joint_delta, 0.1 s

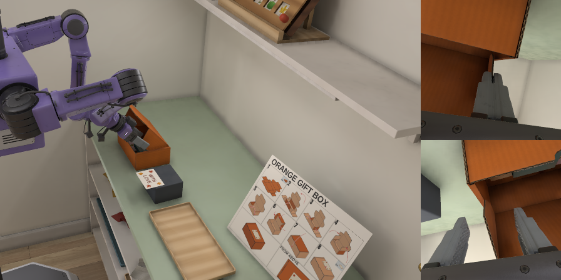R joints 103 7 49 108 -116 -80 154, 513 -17 931, 72 -4 -69, 11 99 5, 64. L joints 113 -8 8 121 -16 91 -27, 516 178 920, 93 -1 -38, -2 100 -6, 2. Torso joints 835. Base. Camera -108 -1369 1874, 49 70 -53, 85 -52 9

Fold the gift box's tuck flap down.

R552536498581511499470500 L499499500499501503499498 B500500500
